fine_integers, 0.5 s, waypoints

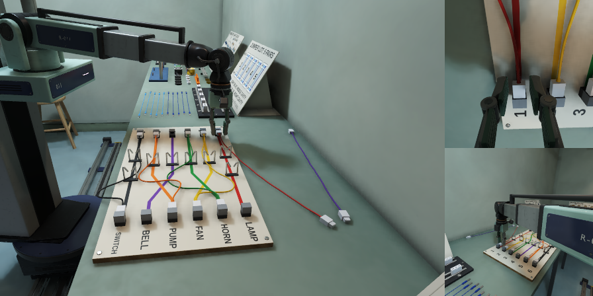R 728 -166 44, 1 -3 -100, -98 -20 0, 28. Camera 760 -1053 415, -2 90 -44, 100 4 4
72831,-16556,4449,24147,-19809,364,2797

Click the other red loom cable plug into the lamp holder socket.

74724,-19435,8079,24589,-19035,657,2797
